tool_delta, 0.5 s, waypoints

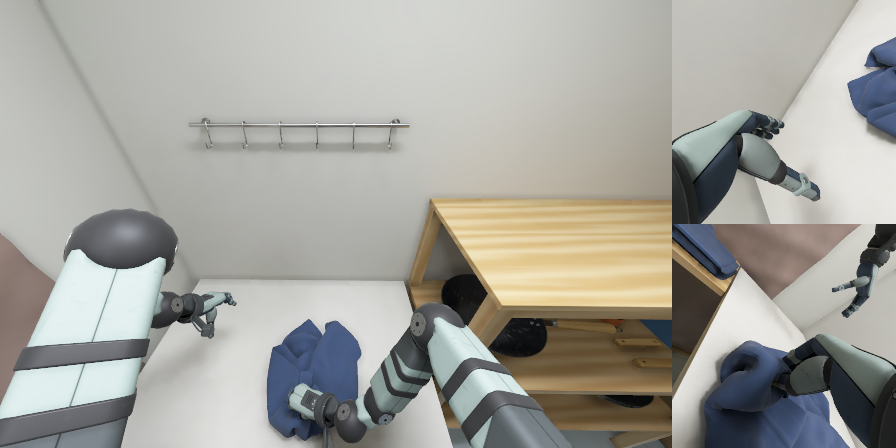R -107 750 204, -30 94 17, -84 -34 42, 0, tips 12 31 105, 18 43 106, 3 43 107, -10 39 103. L -319 582 359, 0 100 -1, -20 -1 -98, 81, tips 13 10 103, 18 -89 104, 3 -89 105, -11 -90 102. Base. Head 0 35. Camera 805, 0 58 81, 100 0 0

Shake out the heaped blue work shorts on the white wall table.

R502497504501500500500t507543470i496472483m502483490r500500500 L499499500 B500500500 E500501
